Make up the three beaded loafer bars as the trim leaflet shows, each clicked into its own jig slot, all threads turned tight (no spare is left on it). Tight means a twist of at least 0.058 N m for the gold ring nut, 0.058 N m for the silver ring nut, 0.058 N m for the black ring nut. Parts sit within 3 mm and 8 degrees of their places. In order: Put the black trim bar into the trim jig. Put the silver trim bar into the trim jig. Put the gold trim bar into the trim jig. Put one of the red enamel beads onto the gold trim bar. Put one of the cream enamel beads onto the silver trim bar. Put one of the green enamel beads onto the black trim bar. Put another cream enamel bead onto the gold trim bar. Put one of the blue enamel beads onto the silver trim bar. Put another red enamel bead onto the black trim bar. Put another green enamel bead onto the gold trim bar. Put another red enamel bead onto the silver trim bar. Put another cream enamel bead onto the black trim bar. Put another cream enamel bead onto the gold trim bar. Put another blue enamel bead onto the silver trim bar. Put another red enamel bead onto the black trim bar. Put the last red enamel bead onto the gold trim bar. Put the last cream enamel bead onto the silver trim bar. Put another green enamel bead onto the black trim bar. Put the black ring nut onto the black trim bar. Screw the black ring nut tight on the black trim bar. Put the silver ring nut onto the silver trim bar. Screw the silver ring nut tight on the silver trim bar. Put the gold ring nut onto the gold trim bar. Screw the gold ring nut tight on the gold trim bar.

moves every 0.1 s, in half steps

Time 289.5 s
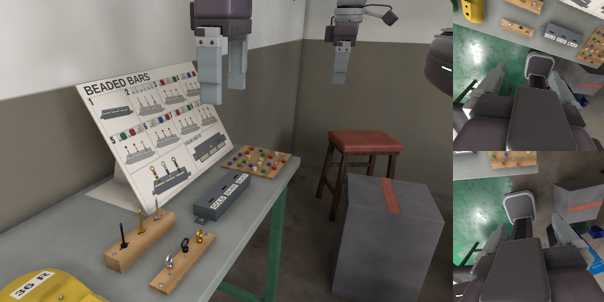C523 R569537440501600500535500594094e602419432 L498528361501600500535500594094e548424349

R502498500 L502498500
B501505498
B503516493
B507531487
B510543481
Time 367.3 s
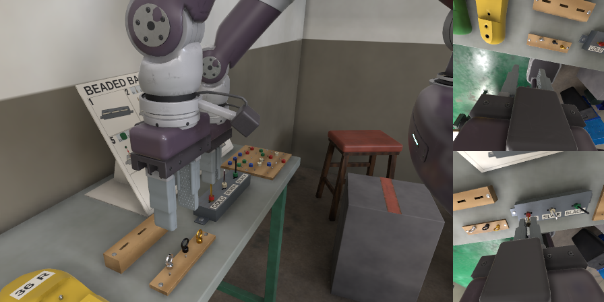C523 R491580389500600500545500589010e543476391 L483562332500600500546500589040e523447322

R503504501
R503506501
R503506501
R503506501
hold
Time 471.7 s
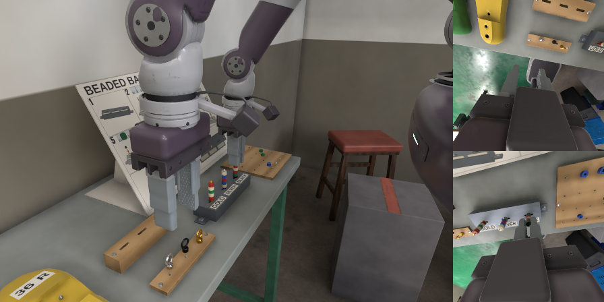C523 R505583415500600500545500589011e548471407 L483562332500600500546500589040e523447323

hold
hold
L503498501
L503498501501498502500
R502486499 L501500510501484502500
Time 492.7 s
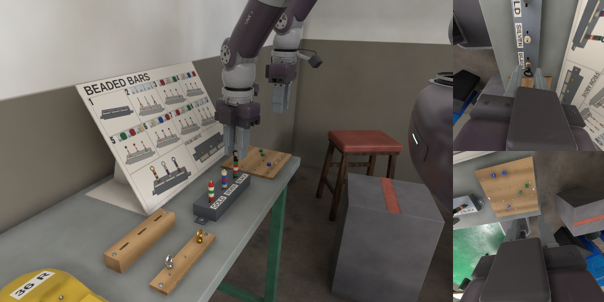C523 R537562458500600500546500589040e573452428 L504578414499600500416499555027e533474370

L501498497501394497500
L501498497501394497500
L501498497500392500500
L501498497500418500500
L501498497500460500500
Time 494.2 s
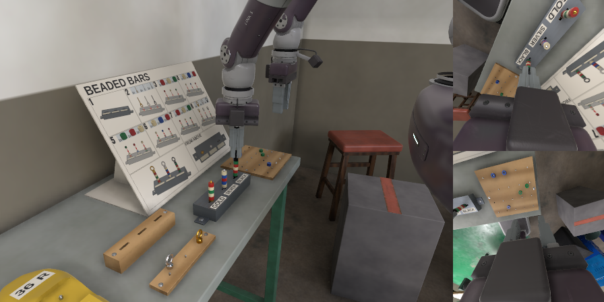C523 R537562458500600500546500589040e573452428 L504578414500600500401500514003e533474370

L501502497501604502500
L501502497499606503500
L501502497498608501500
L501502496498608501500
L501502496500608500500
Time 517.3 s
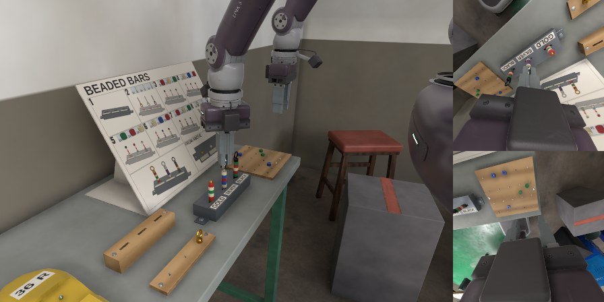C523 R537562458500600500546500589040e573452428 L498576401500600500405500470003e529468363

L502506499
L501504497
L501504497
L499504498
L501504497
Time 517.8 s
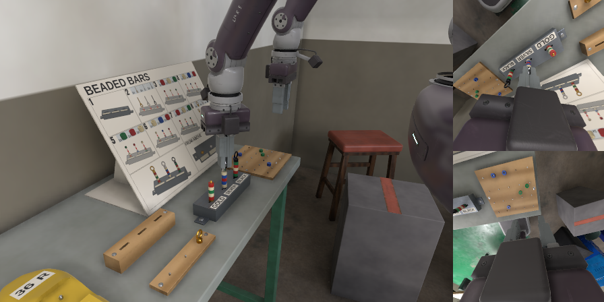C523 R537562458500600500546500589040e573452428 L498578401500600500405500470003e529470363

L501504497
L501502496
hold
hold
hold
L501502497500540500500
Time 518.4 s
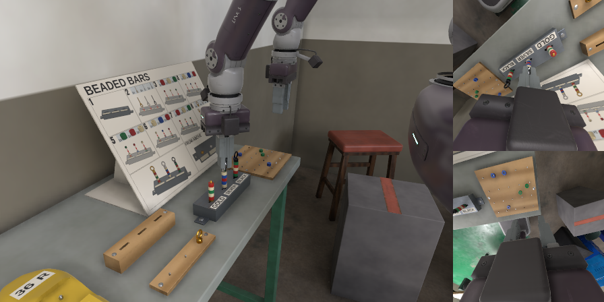C523 R537562458500600500546500589040e573452428 L498578401500600500405500470003e529470363

L501500497501580502500
L501500497501594502500
L501500497498594501500
L501500497498594501500
L501500497500594500500
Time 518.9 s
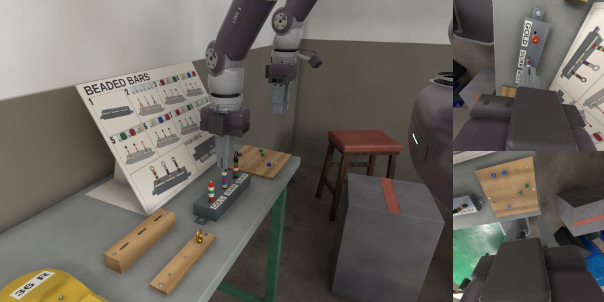C523 R537562458500600500546500589040e573452428 L498578401500600500414500550003e529470363

L501500497501594502500
L501500497499594503500
L501500497498592501500
L501500497500592500500
L501500497501592502500
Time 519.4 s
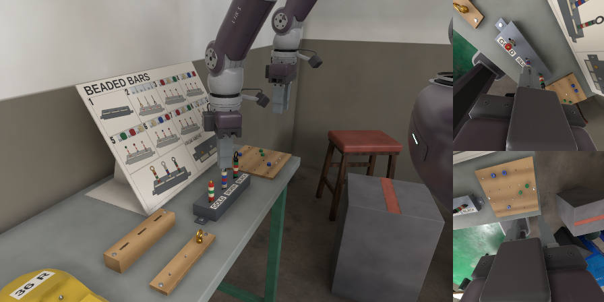C523 R537562458500600500546500589040e573452428 L498578401500600500485500599003e529470363

L501500497499594503500
L501500497499594503500
L501500497500586500500
L501500497500552500500
L501500497501518502500
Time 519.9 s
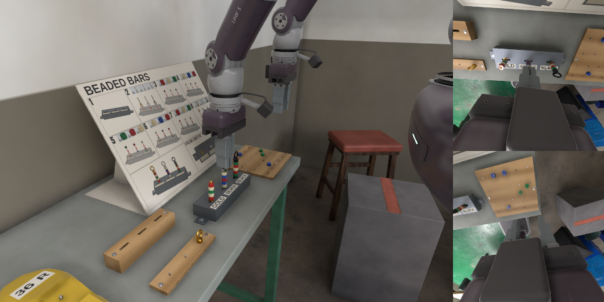C523 R537562458500600500546500589040e573452428 L498578401500600500558500582003e529470363

hold
hold
L501500497500500500524
hold
hold
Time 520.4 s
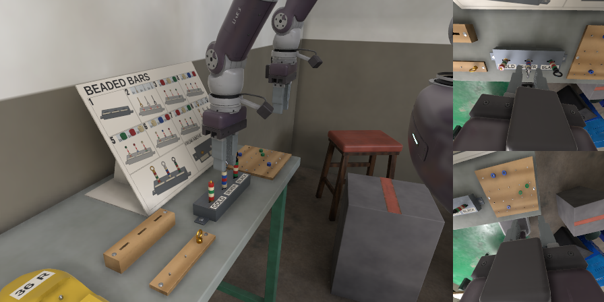C523 R537562458500600500546500589040e573452428 L498578401500600500559500580027e529470363

hold
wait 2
L499496498500492500500
L499496498500458500500
L501498497502422499500
L501498497502406499500
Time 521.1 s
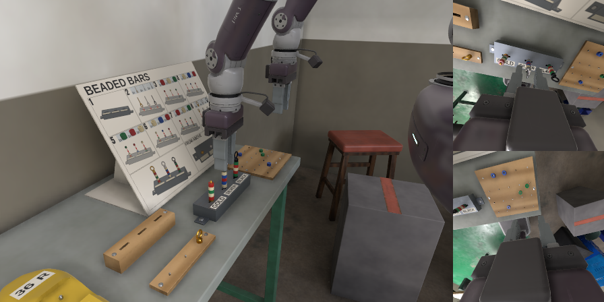C523 R537562458500600500546500589040e573452428 L498578401500600500532500595027e529470363

L501498497502402499500
L501498497502402499500
L501498497500404500500
L501498497500402500500
L502498499502404499500
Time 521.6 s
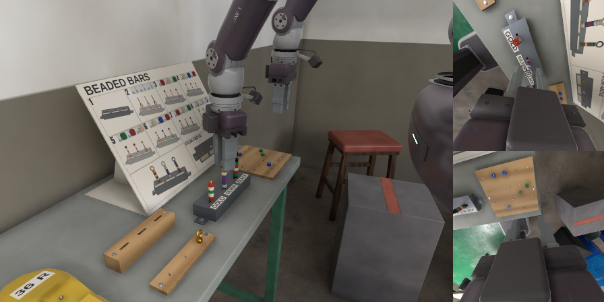C523 R537562458500600500546500589040e573452428 L498578401500600500442500581027e529470363

L501498497502404499500
L501498497502404499500
L501498497502404499500
L499498498500402500500
L499500498500400500500
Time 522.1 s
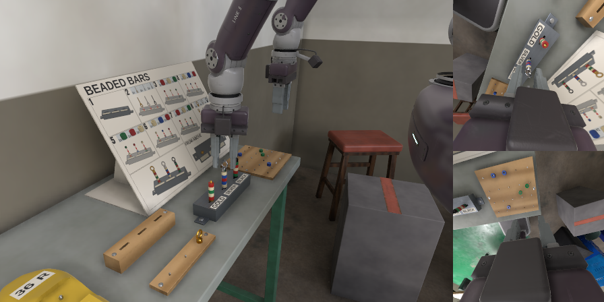C523 R537562458500600500546500589040e573452428 L498578401500600500400500502027e529470363

L501500497502410499500
L501498497502444499500
hold
L501498497500498500500
hold
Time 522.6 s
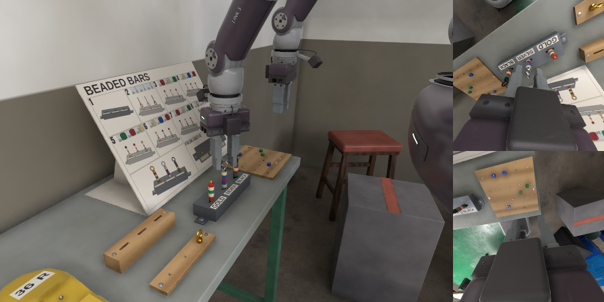C523 R537562458500600500546500589040e573452428 L498578401500600500409500459027e529470363

L501498497500500500473
hold
hold
hold
L501498497500508500500
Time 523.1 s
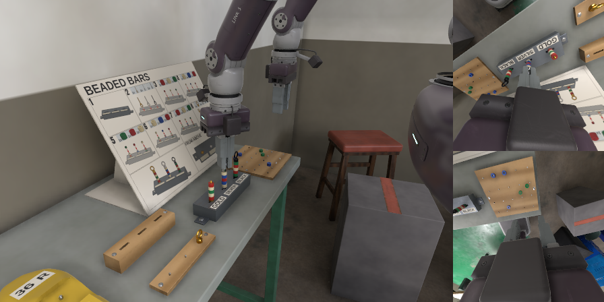C523 R537562458500600500546500589040e573452428 L498578401500600500408500460003e529470363

L501500497500546500500
L501500497501586502500
L501502497501604502500
L501502497498608501500
L501502497498606501500
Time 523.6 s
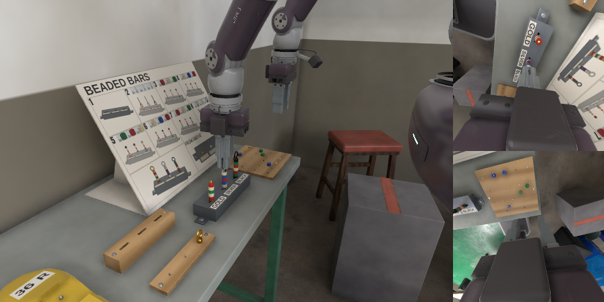C523 R537562458500600500546500589040e573452428 L498578401500600500409500542003e529470363

L501502497499608503500
L501502497499608503500
L501502497498608501500
L501502497498608501500
L501502497501608502500
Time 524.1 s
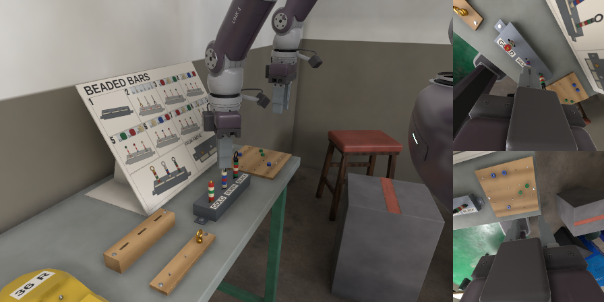C523 R537562458500600500546500589040e573452428 L498578401500600500490500599003e528470363

L501502497501608502500
L501502497499608503500
L503502497499606503500
L503502497498608501500
L501502497498606501500
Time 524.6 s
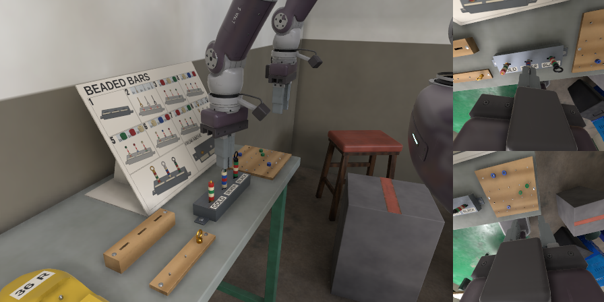C523 R537562458500600500546500589040e573452428 L498578401500600500580500560003e529470363

L501502497500608500500
L501502496501608502500
L501502496499606503500
L501502496499606503500
L501502496499606503500
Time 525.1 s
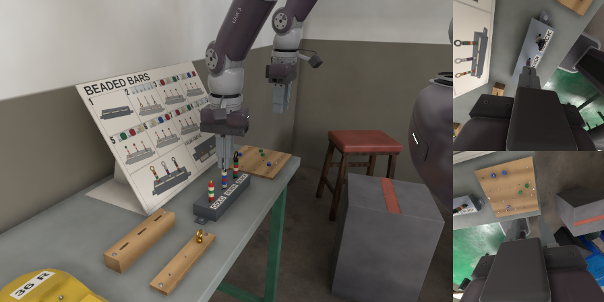C523 R537562458500600500546500589040e573452428 L498578401500600501593500463003e529470363

L501502496499606503500
L501502496499608503500
L501502496499608503500
L501502496499608503500
L499502496499606503500
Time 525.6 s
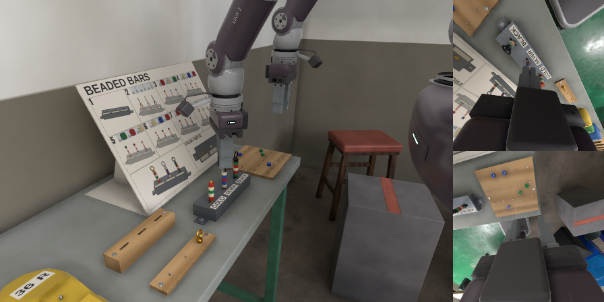C523 R537562458500600500546500589040e573452428 L498578401500600500516500401004e529470363

L499502498499608503500
L499500498501608502500
L499500498501598502500
L499500498501562502500
hold
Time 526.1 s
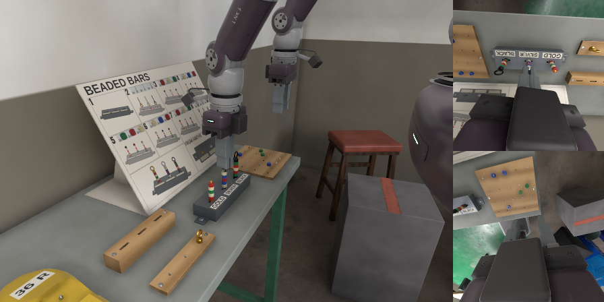C523 R537562458500600500546500589040e572452428 L498578401500600500441500419003e529470363

hold
L499500498500500500500
hold
hold
L501498497500500500500
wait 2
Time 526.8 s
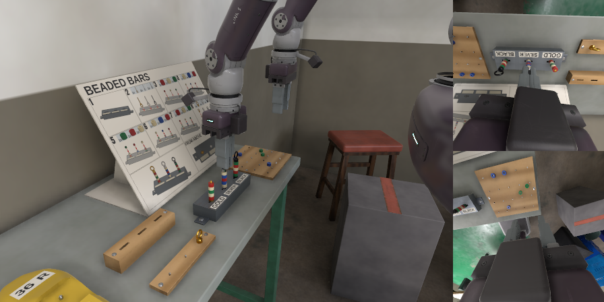C523 R537562458500600500546500589040e573452428 L498578401500600500441500420003e529470363

hold
L501498497500500500524
hold
hold
hold
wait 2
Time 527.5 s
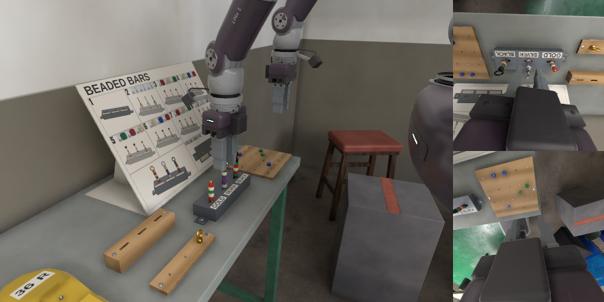C523 R537562458500600500546500589040e573452428 L498578401500600500441500420027e529470363

L499498498501496502500
L499498498503462501500
L501500497502420499500
L501500497502398499500
L502498499500392500500
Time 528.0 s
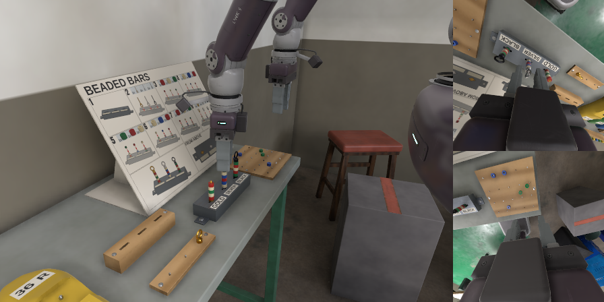C523 R537562458500600500546500589040e573452428 L498578401500600500498500400027e529470363

L502498499499392498500
L501498497502394499500
L499498498502392499500
L501498497500392500500
L501498497499394498500
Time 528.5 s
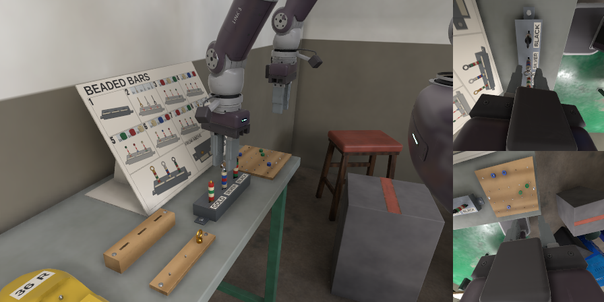C523 R537562458500600500546500589040e573452428 L498578401500600500585500447027e529470363

L501498497502394499500
L501498497502394499500
L501498497502392499500
L499498498502392499500
L501500497501394497500
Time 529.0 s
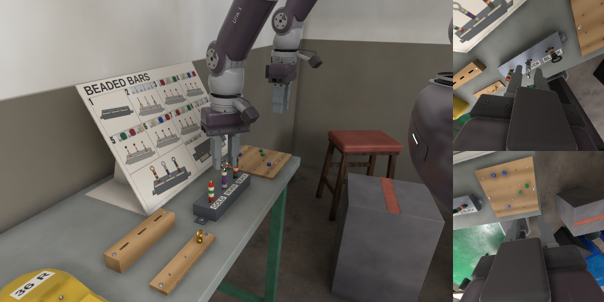C523 R537562458500600500546500589040e573452428 L498578401499600501590500545027e529470363

L501500497501394497500
L501498497500392500500
L501498497500392500500
L501498497502394499500
L501498497502394499500
